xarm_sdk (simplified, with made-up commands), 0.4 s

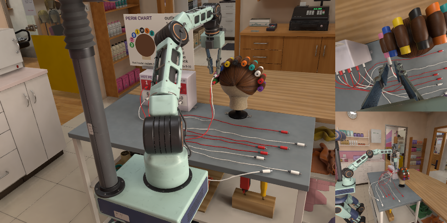R 705 79 266, 17 0 -99, -2 -100 0, 22. Base. Camera -581 -360 702, 79 44 -43, 45 -89 -8
arm.set_servo_cartesian([704.7, 78.7, 266.1, -179.7, -9.6, -1.0])
arm.set_gripper_position(134)
base.move(0.0, 0.0, 0.0)

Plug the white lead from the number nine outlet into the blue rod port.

arm.set_servo_cartesian([637.2, 18.6, 277.9, -180.3, -9.4, -16.1])
base.move(-0.1, 0.0, 0.0)
